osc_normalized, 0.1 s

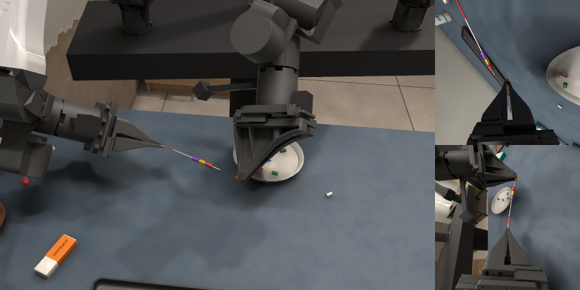R 442 -228 71, -15 86 -49, 64 -29 -71, 0. L 506 -100 73, 75 -10 -65, -51 53 -67, 5. Camera 913 -154 525, -72 3 -70, 3 100 1

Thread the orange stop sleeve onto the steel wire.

[0.000, 0.000, 0.000, 0.000, 0.000, 0.000, 1.00, -0.011, -0.033, 0.011, -0.067, -0.023, 0.055, 1.00]
